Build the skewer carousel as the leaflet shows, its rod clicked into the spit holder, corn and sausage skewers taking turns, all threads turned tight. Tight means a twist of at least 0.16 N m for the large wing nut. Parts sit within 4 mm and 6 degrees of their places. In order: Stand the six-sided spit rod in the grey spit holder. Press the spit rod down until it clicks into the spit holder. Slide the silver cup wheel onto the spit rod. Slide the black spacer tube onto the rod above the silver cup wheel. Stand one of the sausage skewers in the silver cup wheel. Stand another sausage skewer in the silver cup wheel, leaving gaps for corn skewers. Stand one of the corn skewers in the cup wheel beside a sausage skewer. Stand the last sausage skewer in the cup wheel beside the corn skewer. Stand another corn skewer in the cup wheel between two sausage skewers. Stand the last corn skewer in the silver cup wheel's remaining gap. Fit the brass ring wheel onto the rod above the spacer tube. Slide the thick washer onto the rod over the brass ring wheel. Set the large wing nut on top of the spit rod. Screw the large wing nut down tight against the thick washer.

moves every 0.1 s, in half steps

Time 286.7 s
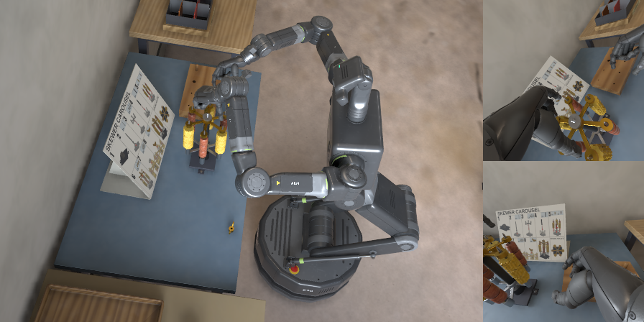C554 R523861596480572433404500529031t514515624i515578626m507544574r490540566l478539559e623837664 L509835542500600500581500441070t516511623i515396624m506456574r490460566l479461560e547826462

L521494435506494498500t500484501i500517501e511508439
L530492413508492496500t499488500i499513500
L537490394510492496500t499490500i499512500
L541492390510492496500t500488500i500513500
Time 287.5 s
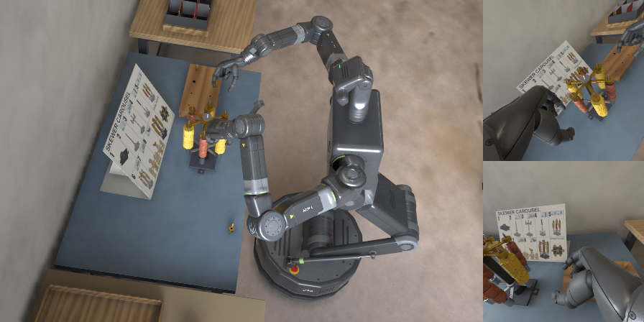C554 R523861596480572434404500529031t514515624i515578626m507544574r490540566l478539559e623837664 L521835507504599512587502451023t515481625i515428625m506456574r490460566l479461560e559835428

L530554419508492494500t501495499i501508499m500500499r500499499l500500499e570538413
L527570425508490494500t500497500i500501500m500501500r500499500l500499500
L525584429510490496500t500494499i500504499
L523590433510490496500t500489498i501508498m500500498r500500498l500500498
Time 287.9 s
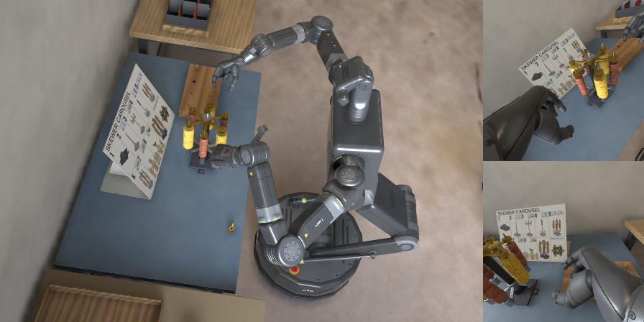C554 R523861596480572434404500529031t514515624i515578626m507544574r490540566l478539559e623837663 L526845494507598518590502456018t515477624i515432625m507457574r490459565l479461559e574843411

L523594435510490496500t499500500i500498500m499500500r500501500l500501500
L523592437510490496500t500502501m500500501
L523592437510490496500
L523592437510490496500
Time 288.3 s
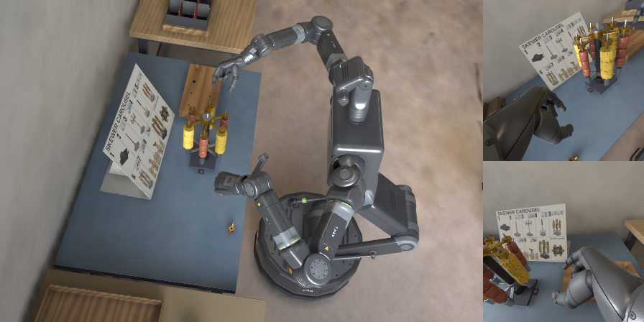C554 R523861596480572434404500529031t514515624i515578626m507544574r490540566l478539559e623837663 L530864481508596525593502462016t515475624i516431625m506457574r490460565l479461559e595845398

L523594437510490494500t500501500
L523592437510490496500
L521588439510492496500
L521582443508492496500
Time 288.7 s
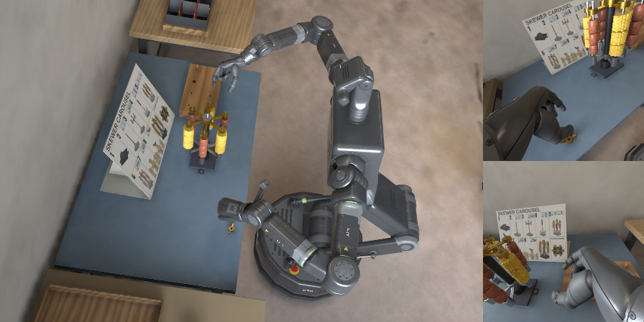C554 R523861595480572434404500529031t514515624i515578626m507544574r490540566l478539559e623837663 L534882469510594532595501468018t515477625i515430625m507457575r490460566l478461559e612836392

L516562457506492498500
L511540471504494500500
L505518488502498500500
hold
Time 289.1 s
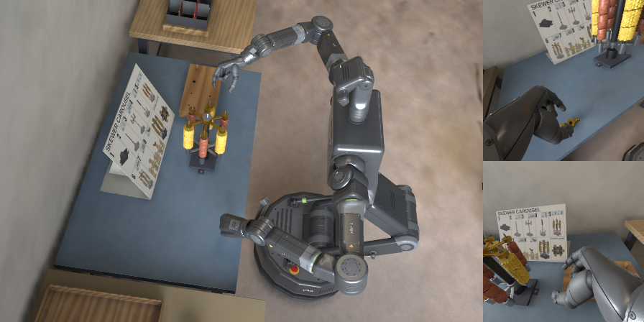C554 R524861595480572434404500529031t514515624i515578626m507544574r490540566l478539559e623837663 L537894461510593536596501472018t515477624i515430625m507457575r490460566l478461559e617831392

hold
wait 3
L500498502
L500498504
hold
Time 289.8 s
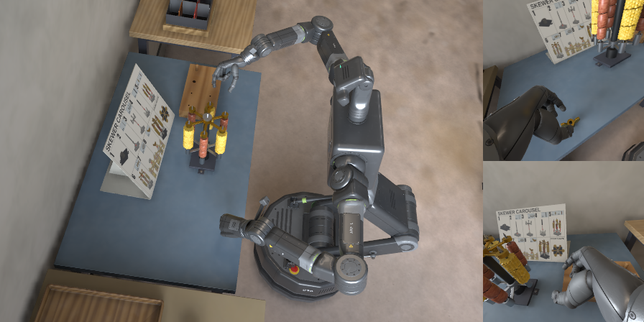C554 R523861595480572434404500529031t514515624i515578626m507544574r490540566l478539559e623837663 L537894461510593536596500472018t515477624i515430625m507457575r490460566l478461559e617831392

hold
hold
L500506500
L502516502
L502528502
